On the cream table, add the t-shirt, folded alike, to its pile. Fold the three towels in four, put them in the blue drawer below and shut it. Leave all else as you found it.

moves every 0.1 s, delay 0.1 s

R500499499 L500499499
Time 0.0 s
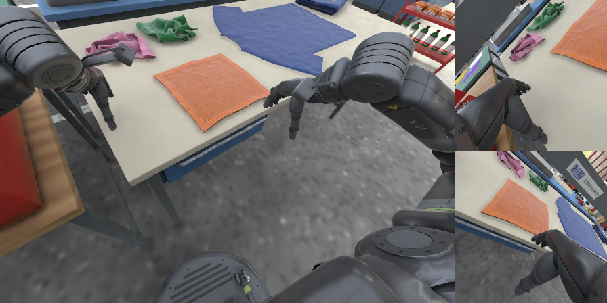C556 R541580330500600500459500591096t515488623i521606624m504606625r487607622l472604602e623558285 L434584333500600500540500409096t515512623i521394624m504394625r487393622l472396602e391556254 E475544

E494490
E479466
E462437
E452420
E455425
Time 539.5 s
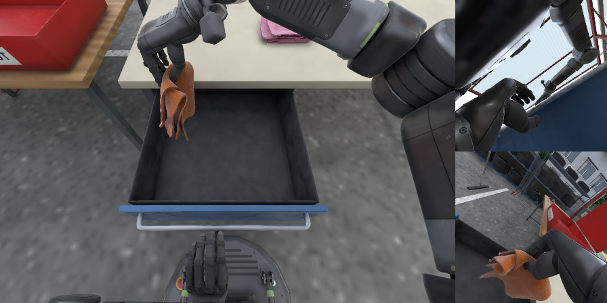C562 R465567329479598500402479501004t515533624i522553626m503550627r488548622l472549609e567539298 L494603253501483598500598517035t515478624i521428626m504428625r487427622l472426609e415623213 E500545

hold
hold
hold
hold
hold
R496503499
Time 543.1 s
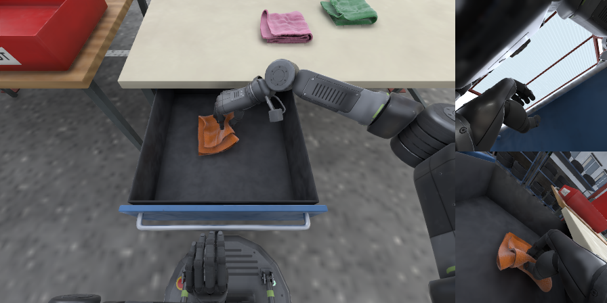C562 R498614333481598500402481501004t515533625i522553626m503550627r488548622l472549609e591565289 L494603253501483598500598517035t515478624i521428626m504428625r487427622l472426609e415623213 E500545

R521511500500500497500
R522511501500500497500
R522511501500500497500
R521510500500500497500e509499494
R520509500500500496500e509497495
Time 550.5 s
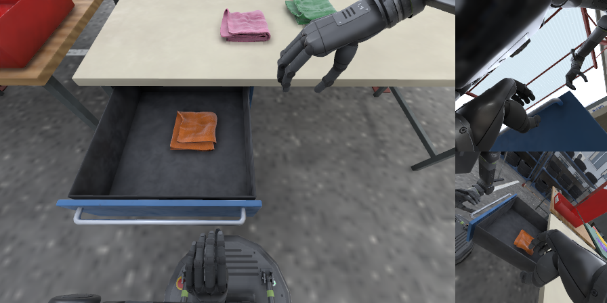C562 R537562319490599500401490501053t515513624i521581625m504581625r488581622l473583609e617540270 L494603253501483598500598517035t515478624i521428626m504428625r487427622l472426609e415623213 E500545

B495431501
B495429501
B495429501
B495431501
B495434501
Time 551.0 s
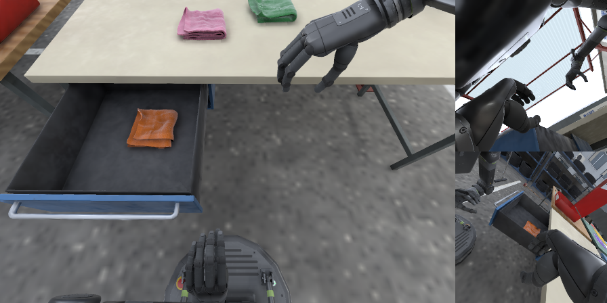C562 R537562319490599500401490501053t515513624i521581625m504581625r488581622l473583609e617540270 L494603253501483598500598517035t515478624i521428626m504428625r487427622l472426609e415623213 E500545

B495437501
B495441501
B496446501
B497453500
B497460500
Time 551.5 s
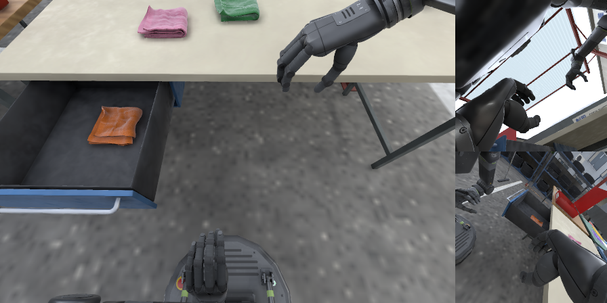C562 R537562319490599500401490501053t515513624i521581625m504581625r488581622l473583609e619540270 L493603253501483598500598517035t515478624i521428626m504428625r487427622l472426609e417623213 E500545

B498467501
B498475501
B499482500
B499490500
hold
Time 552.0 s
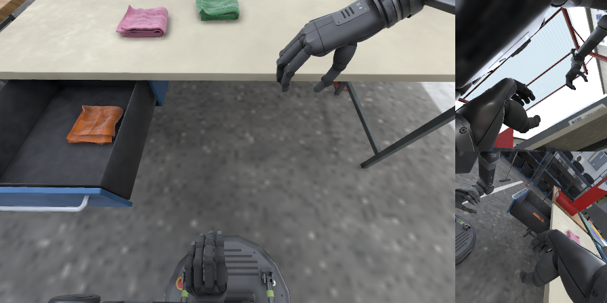C562 R537562319490599500401490501053t515513624i521581625m504581625r488581622l473583609e617540270 L493603253501483598500598517035t515478624i521428626m504428625r487427622l472426609e415623213 E500545

hold
hold
hold
hold
hold
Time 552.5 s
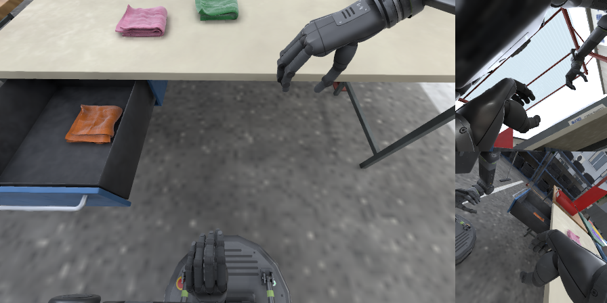C562 R537562319490599500401490501053t515513624i521581625m504581625r488581622l473583609e617540270 L494603253501483598500598517035t515478624i521428626m504428625r487427622l472426609e415623213 E500545

R498500499 L499497499
Re499496498 L499493499e500494499
Re499493497 L499490499e500489499
Re499490495 L499488499501500500500e500485499
R500501499e499490495 L499488499e500485499
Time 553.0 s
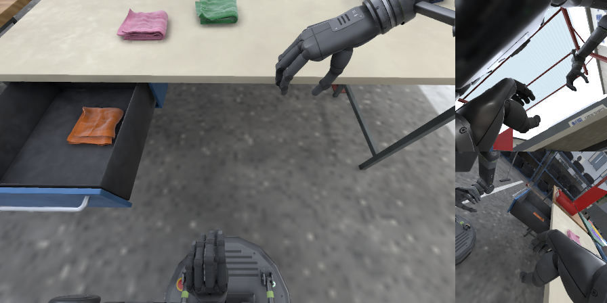C561 R537565321490599500401490501053t515513624i521581625m504581625r488581622l473583609e617541271 L494603255501482598500598518035t515478624i521428626m504428625r487427622l472426609e415623215 E500545

Re499488495 L499485500e501483498
Re498487494 L499483499e501481498
Re498486494 L499481499e501478497
Re497485494 L499480499e501477497
Re497484494 L500478499e501476497
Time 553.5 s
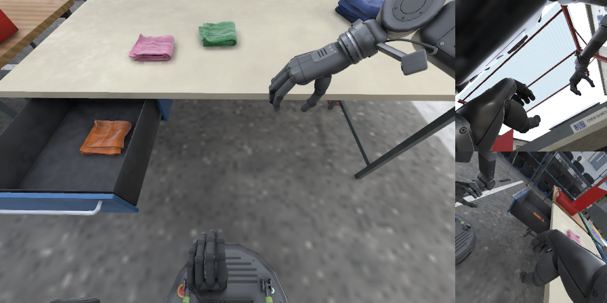C558 R537578328490599500401490501053t515513624i521581625m504581625r488581622l473583609e616546275 L494607262501482598500598518035t515478624i521428626m504428625r487427622l472426609e415624221 E500545

Re497484494 L500478499e501476497
Re497484494 L499477500e501476497
Re497484495 L499477500e500476497
Re496485495 L499477500e500476497
Re496485495 L499477499e500476496
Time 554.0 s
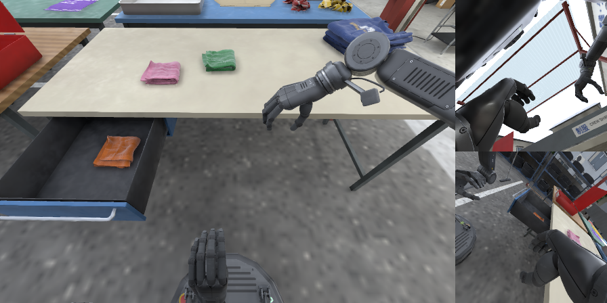C554 R537592337490599500401490501053t515513624i521581625m504581625r488581622l473583609e614552281 L494609270501482598500598518035t515478624i521428626m504428625r487427622l472426609e415626228 E500545

Re496485496 L499477499e501476496
Re496485496 L499479500e501477497
Re496485496 L499480500e501477497
Re495485497 L499482500e501477497
R499498499e496487497 L499483500e502479497
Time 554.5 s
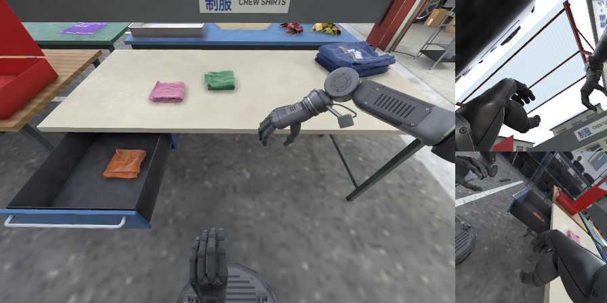C551 R537606344490599500401490501053t515513624i521581625m504581625r488581622l473583609e612558285 L494612277501482598500598518035t515478624i521428626m504428625r487427622l472426609e416628233 E500545

Re497490498 L500485500e501483497
Re497492498 L500487500e501487497
Re498493499 L499490500499500500500e500490498
L499492500e500492498
R499498500 L499495500e500495498
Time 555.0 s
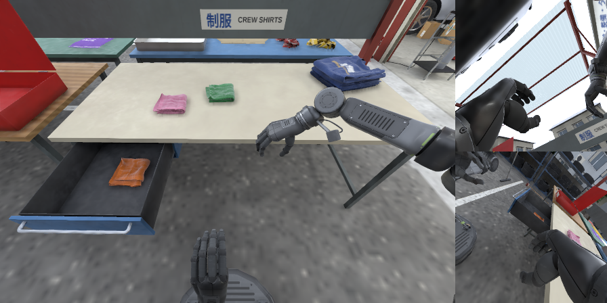C549 R537614347490599500401490501053t515513624i521581625m504581625r488581622l473583609e611562288 L494614281501483598500598517035t515478624i521428626m504428625r487427622l472426609e416629235 E500545

hold
hold
hold
hold
R501498501t500501500i500499500r500498500l500498500 L500498512498500500500t500505500i500495499m500496500r500496500l500495500
R504497501t501509500i500495500m500498500 L501498527497500500500t500508500i500493499m500493500r500493500l500493500
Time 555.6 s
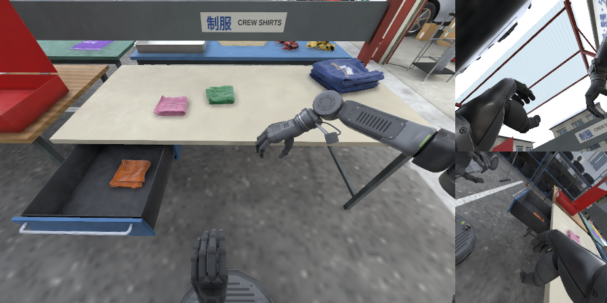C549 R537615347490599500401490501053t515513624i521581625m504581625r488581622l473583609e611562289 L494614281501483599500599517035t515478624i521428626m504428625r487427622l472426609e416630236 E500545

R507496501t500502500i500498500l500499500 L503497543495500500500
R509496501t500508500i500496500m500497500 L503497552492501500500
R509496502500501500500t499497500i500501500m500499500 L502497555491501500500
R509497502t500497500 L501497552491501500500
R508497503 L501496548491501500500
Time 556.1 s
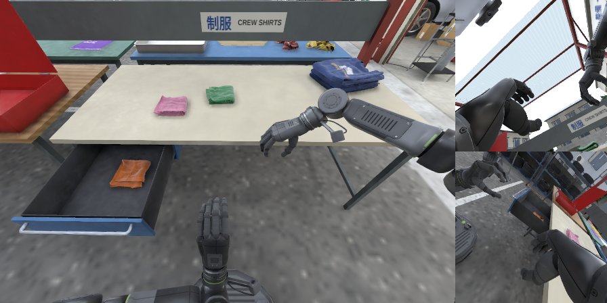C549 R542613348490599500401490502045t515518624i521577625m504578625r488579622l473582609e612562287 L495614305502495600500600505049t514485624i522421625m504421625r487421622l472419609e417629246 E500545

R508497503t500498500 L500495545490501500500
R507497503501500500500 L498495543487502500500
R507497503 L496494542483503501500
R506497505 L493494540482504502500
R506496506 L491493539481505502500e488490517
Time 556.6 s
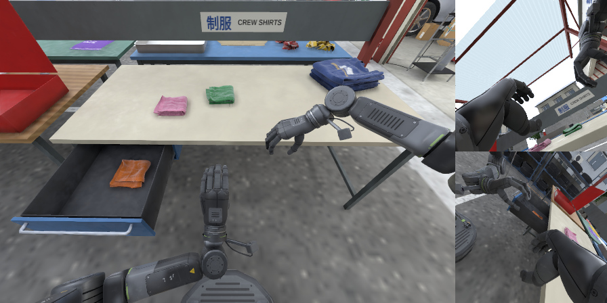C549 R546613350489599501401489502049t515515624i521578625m504579625r488579622l473582609e613562286 L495613327504514599499599486049t514485624i522421625m504421625r487421622l472419609e417627252 E500545

R505496506 L489493537481505501500e487488518
R505497506 L489492533481505501500e487487518
R503498505 L488493525481505502500
R502498504 L488493518482505502500
R501498503 L488494510483506504500
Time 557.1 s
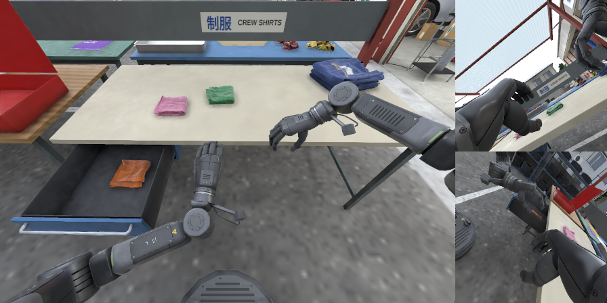C549 R549612353489599501401489502049t515515624i521578625m504579625r488579622l473582609e612562287 L491611345512549586493587451049t514485624i522421625m504421625r487421622l472419609e409620262 E500545

R500498502 L488495503484507506500
R498498502500500500500 L487496500485509508500
R497498502 L487496500486509509500
R496499502500500501500 L487496500486509509500
R495499501 L487496499486510509500
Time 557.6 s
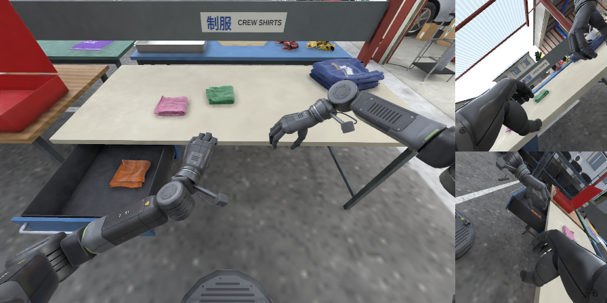C549 R549612355489599500401489502049t515515624i521578625m504579625r488579622l473582609e610562289 L485610347514572568474569432049t514485624i522421625m504421625r487421622l472419609e397607271 E500545

R495499501 L485496499486510509500e475463516
R494498501 L485497498486510509500e477462514
R494499501500500501500 L485497499486509509500
R493499500 L485497499486509509500
R493499500500500501500 L485498499486509509500
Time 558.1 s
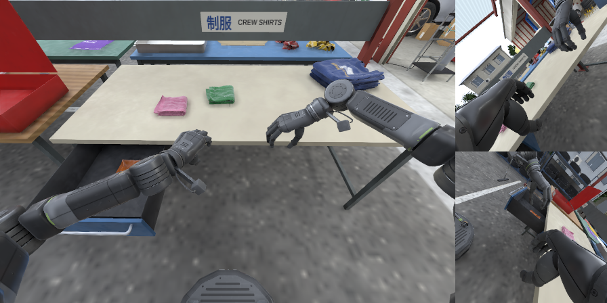C549 R546612356488599500401488502049t515515624i521578625m504579625r488579622l473582609e609563290 L477609346510588546452545424049t515485624i522421625m504421625r487421622l472419609e387589277 E500545

R492498500 L485498498485510509500
R492499500 L485498498485510509500
R492499499500500501500 L485498498486510509500
R491499499 L485499497489512508500
R490499499501500502500 L485499496492515506500
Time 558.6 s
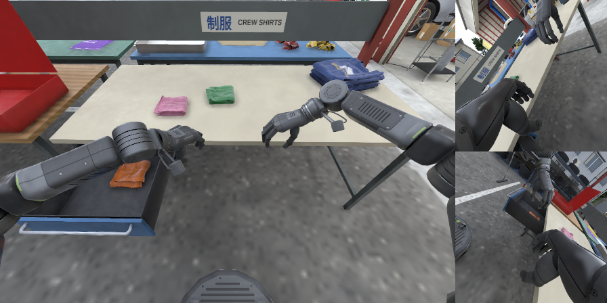C549 R542612356487599500401487502049t515515624i521578625m504579625r488579622l473582609e608563291 L470609345501597524435519426049t515485624i522421625m504421625r487421622l472419609e384578281 E500545

R488499499e497498503 L484499494494517505500
R486499499500500501500 L483499493495518505500
R485498500500500501500 L484500492495517505500
R484500500500500502500 L483501492494517505500
R482500499500500502500 L484501491494518506500
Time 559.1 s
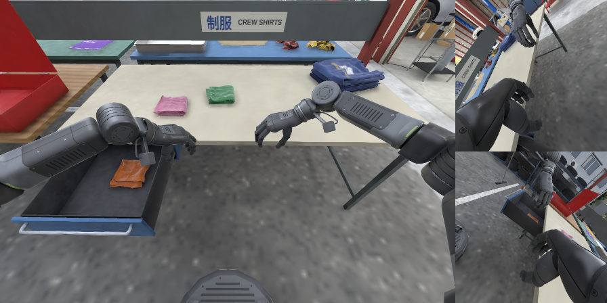C549 R535612356484599501401484502049t515515624i521578625m504579625r488579622l473582609e605563293 L460610342496599512414502449049t515485624i522421625m504421625r487421622l472419609e379571278 E500545

R481500499500500502500 L483500491494518506500
R479500499 L483501489494518506500
R479500499500500501500 L482502489494517505500
R477500499500500502500 L482501488494517505500e499494501
R478500500 L483501488495517505500
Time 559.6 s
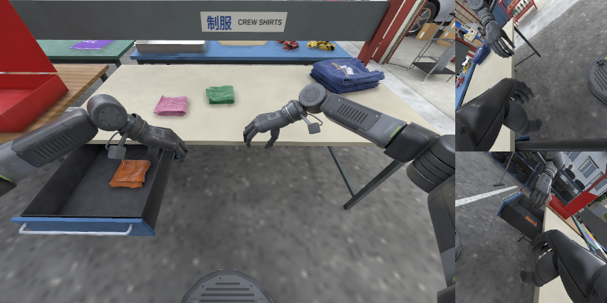C549 R526612356482598500402482502049t515515624i521578625m504579625r488579622l473582609e601565296 L452611337489599504403490476049t515485624i522421625m504421625r487421622l472419609e379569278 E500545

R482500499 L486501490496514505500
R487500499501500501500e493497505 L490501492497510504500
R493500499e497498502 L495500495498505502500
hold
L501499499
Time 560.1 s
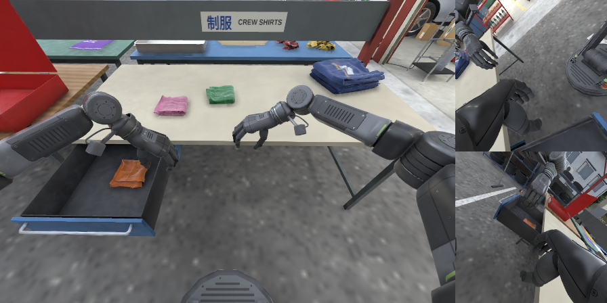C549 R517613357480598501402480502049t515515624i521578625m504579625r488579622l473582609e598565298 L445612333483599501401483498049t515485624i522421625m504421625r487421622l472419609e379567278 E500545

R501498499 L501498500500500500500
hold
L501499499
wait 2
R501499499 L501500498
hold
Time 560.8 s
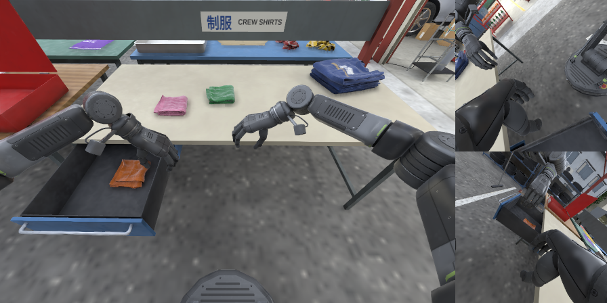C549 R517613357480598501402479502049t515515624i521578625m504579625r488579622l473582609e598565298 L445611333483599501401483499049t515485624i522421625m504421625r487421622l472419609e379567279 E500545

hold
R501499499 L501499499
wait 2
B502500500
B506500500
B513501500
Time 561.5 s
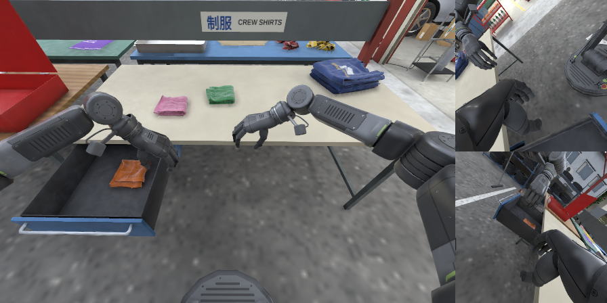C549 R517612357480598501402480502049t515515624i521578625m504579625r488579622l473582609e598565299 L446612333483599501401483499049t515485624i522421625m504421625r487421622l472419609e379567279 E500545

B521501499
B528501499
B534501499
B540501499
B545501499
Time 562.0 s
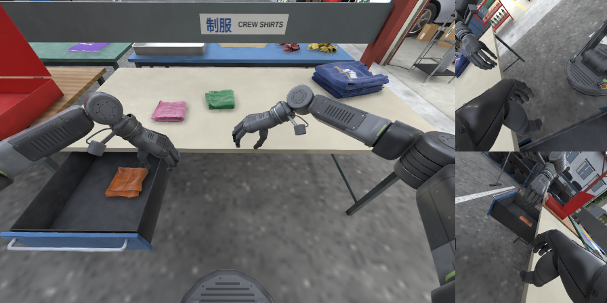C549 R517613357480598501402480502049t515515624i521578625m504579625r488579622l473582609e598565298 L446612333483599501401483499049t515485624i522421625m504421625r487421622l472419609e379567279 E500545

B550501499
B554502499
B558502498
B562502498
B563501499
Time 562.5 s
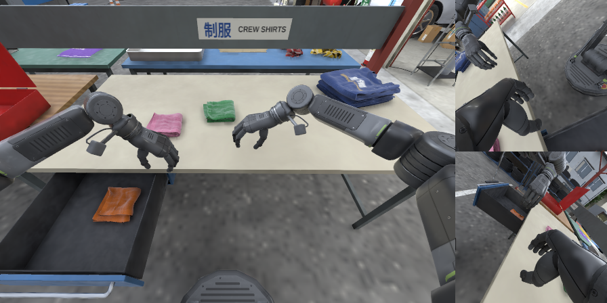C549 R517613357480598501402480502049t515515624i521578625m504579625r488579622l473582609e598565298 L446612333483599501401483499049t515485624i522421625m504421625r487421622l472419609e379567279 E500545

B564501499
B565502498
B564502498
B563502498
B561502499
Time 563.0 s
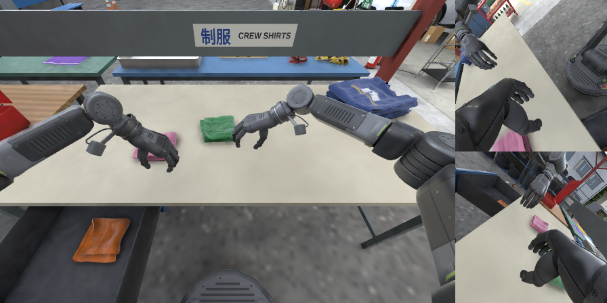C549 R517613356480598501402480502049t515515624i521578625m504579625r488579622l473582609e598565298 L446612333483599501401483499049t515485624i522421625m504421625r487421622l472419609e379567278 E500545

B558502499
B555501499
B550501498
B545501499
B540501499
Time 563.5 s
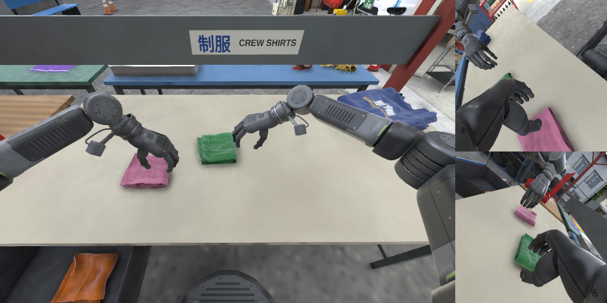C549 R517613356479598501402479502049t515515624i521578625m504579625r488579622l473582609e598565297 L446612332483599500401483499049t514485624i522421625m504421625r487421622l472419609e378567278 E500545

B535501499
B529501499
B521501500
B514501500
B507500500
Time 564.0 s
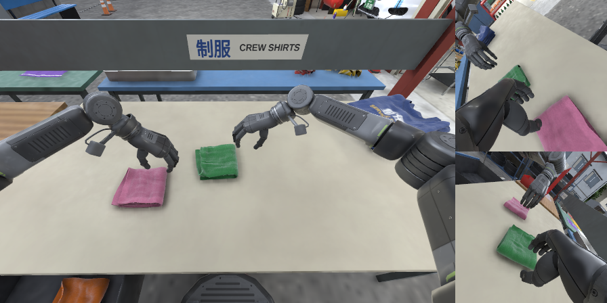C549 R517613356479598501402479502049t515515624i521578625m504579625r488579622l473582609e598565297 L446612332483599500401483499049t515485624i522421625m504421625r487421622l472419609e378567277 E500545

hold
hold
hold
hold
hold
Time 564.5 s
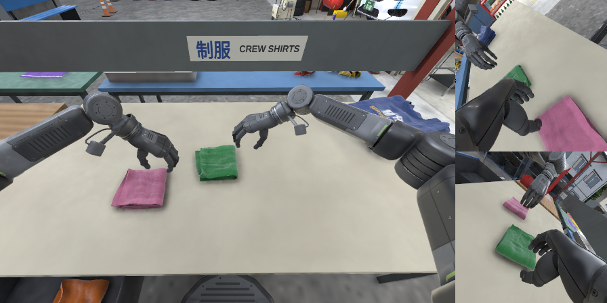C549 R517613357480598501402480501049t515515624i521578625m504579625r488579622l473582609e598565298 L446612333483599501401483499049t515485624i522421625m504421625r487421622l472419609e379567279 E500545

R496501500 L499502498
R492503499 L497504496
R487507498500499500500 L495508495500499500500
R484510498500498500500 L494511495
R483512499500498501500 L494513494500499499500
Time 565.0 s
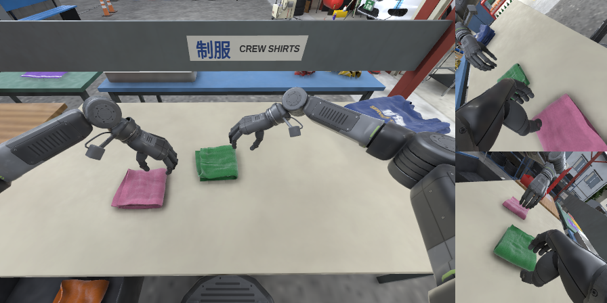C549 R512616357480598500402480500049t515515624i521578625m504579625r488579622l473582609e594567300 L444615331483599500401483498049t515485624i522421625m504421625r487421622l472419609e377568276 E500545

R485513499 L495513495
R488513499500499501500 L496514496500499500500
R490513499500498500500 L497514496500498500500
R493514499 L498514497
R495514499501499500500 L498515497
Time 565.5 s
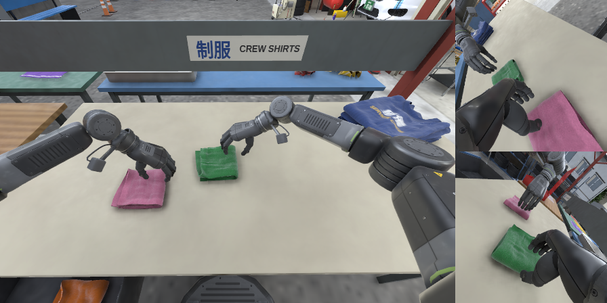C549 R506622357479598499402479498049t515515624i521578625m504579625r488579622l473582609e589571301 L442622329484599500401484496049t515485624i522421625m504421625r487421622l472419609e376570273 E500545

R498515499501499501500e495507500 L499516498
R500515499 L500516499500499500500
R501517499 L502516500
R501518499 L501517499
R501514499 L501514499
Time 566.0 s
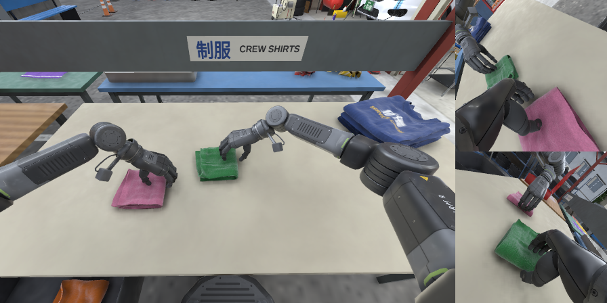C549 R505632357478598500402478496049t515515624i521578625m504579625r488579622l473582609e586576301 L441632329484599499401484495049t515485624i522421625m504421625r487421622l472419609e376574272 E500545

R500510499 L501510499
R500505499 L501505499
Lt501500500
hold
hold
R499502499500500502500t500505500i500495500m500495500r500495500l500496500 L498500499500500501500t501495500i499505500m500505500r500505500l500505500
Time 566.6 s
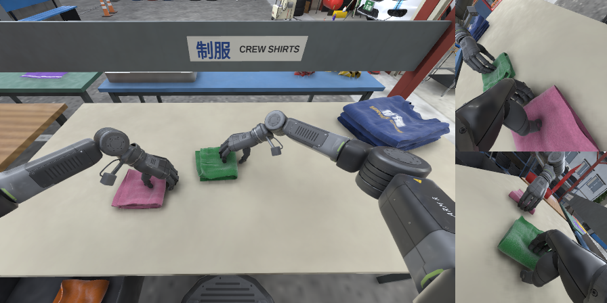C549 R505634357478598500402478497049t515515624i521578625m504579625r488579622l473582609e585578301 L441635330484599500401484495050t515486624i522421625m504421625r487421622l472419609e377575273 E500545

R497502499500500505500 L496500499500500503500
R496503499500500506500i500495500r500495500l500496500 L495500499500500504500t500495500m500505500r500505500l500505500
R496503499500500506500t500504500i500495500m500495500r500495500l500496500 L496500499500500504500t500496500i500504500m500505500r500506500l500505500
R497503498500500506500t500503500i500495500m500496500r500495500 L497500499500500504500t500497500i500504500m500505500r500506500l500505500
R497503498499500507500t500503500i500495500m500496500r500495500l500496500 L497500499500500505500t500497501m500505500r500506500l500505500
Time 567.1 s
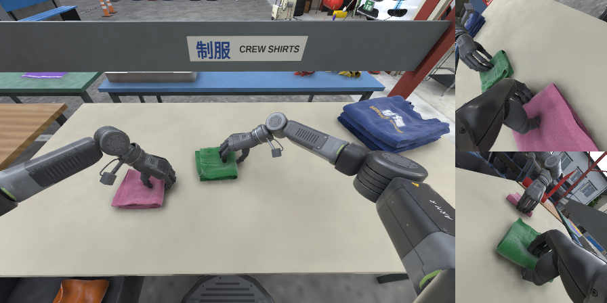C549 R503634357470595500405470496035t515521624i521571625m504571625r488571622l473575609e585581300 L439635330478598500403478495035t515479624i521428625m504429625r487429622l473427609e377574273 E500545

R497503498499500507500t500503500i500495500m500496500r500495500l499496500 L497500499500500505500t500497501i500504501m500505500r500506500l500505500
R497504498500500506500i500495500m500496500r500495500l499496500 L498501499500500504500t500497500m500505500r500506500l500505500
R498504499500500506500t500502501i500495500m500496501r500495500l500496500 L497501499500500504500t500495500i500504500m500505500r500506500l500505500
R499504499500500506500t500502501i500494500m500496500r500495500l500495500 L497501499500500505500t500494500i500506500m500505500r500506500l500505500
R499504498500500507500t500502501i500494500m500495500r500495500l500495500 L497501499500500505500i500506500m500506500r500506500l500505500
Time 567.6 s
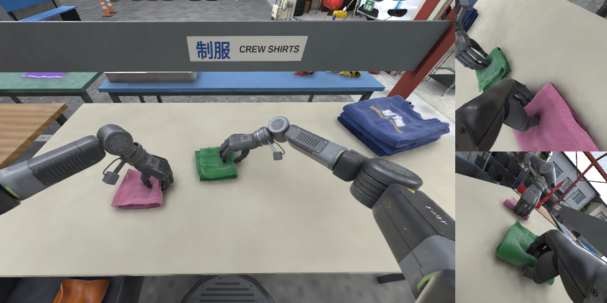C549 R502634357460591500409460497023t515527624i521564626m504566626r488564622l473569609e584586299 L438635330471596500405471495025t515475625i521434625m504435626r487438622l473435609e377574275 E500545

R499504498500500507500t500503501i500494500m500494500r500495500l500495500 L498501500500500505500t500494500i500505500m500506500r500506500l500505500
R499504498500500506500t500503501i500493500r500495500l500494500e498507498 L498501499500500505500t500493500i500506500m500506500r500506500l500505500
R499504498500499506500t499503500i500492499m500494499r500495500l500494500 L499500499500500505500t500493500i500506500m500506500r500506499l500505500
R499504499500500506500t499504500i500491499m500494499r500495500l500494500 L499500499500500504500t500491499i500506500m500507499r500506499l500505500
R499504499499500506500t499500500i500491499m500494500r500494500l500494500 L499501499500500504500t501496499i500507499m500507499r500506500l500505500
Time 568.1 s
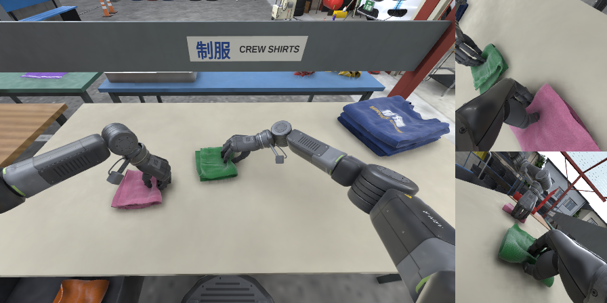C549 R501634357450586500414450497012t516532624i521558627m504559626r488557622l472560609e584589297 L437635330463593500407463495014t514471626i521441626m504443626r487447622l473442609e379574277 E500545

Ri500496499m500495500r500494500l500494500 Li500508499m500507499r501505500l500505500
Ri500497498m500494499r500494499l500494500 Li500508499m500507499r501505500l500505500
Ri499498498m500493499r500493499l500494500 Li500508499m500507499l500505500
Ri500500499m500493499l500494500 Li500508498m500507499l500504500
Ri500500499m500493499 Lt501481496m501504498
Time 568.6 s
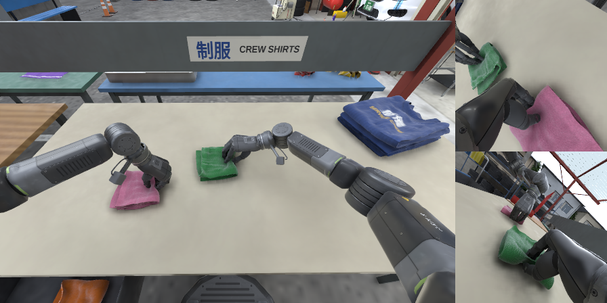C549 R501634357447585500415447497009t516530625i521554627m504554627r487550622l472551610e583590297 L437635330461592500408461494012t515476626i521448626m504449627r488453622l472450609e379574277 E500545

Rt499503500i500497499m500497499 L500499500t503463487i498516493m501509495
Rt501520494i499485495m500493496 Lt506449476i497523488m501513492
Rt503536484i498476489m501488493 Lt507447472i499526486m501515491
R500505498500500500500t506547475i497471485m501484491
hold
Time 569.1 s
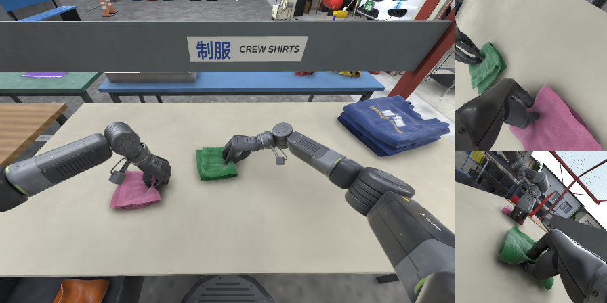C549 R501634357447585500415447497005t516532624i521552626m505553626r487549622l472549610e583590296 L437635330461592500408461494005t515470625i521450625m505450626r488452622l473451609e379574277 E500545

Lm500515491
Ri496471484r501493497 Lt507449472i497526486
Rt505545475 Lm501516491
Rm499484491
hold
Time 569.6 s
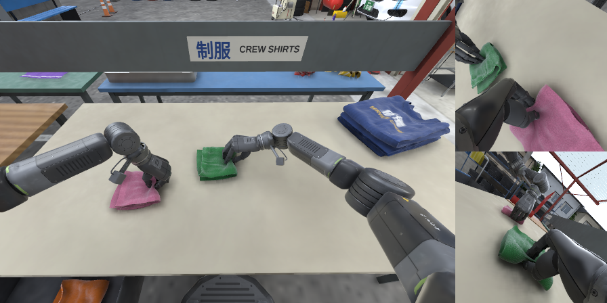C549 R501634357446584500416446497004t516533624i522553626m506553626r487547622l472549610e583590296 L437635330461592500408461494005t515470625i521450626m503450626r488452622l473451609e379574277 E500545

R500502498 L500500499
R500499499500500499500 L500497499
R499495499500500498500 L499493499500501500500
R498490499499501497500 L498488499
R497486499 L497485499500500501500
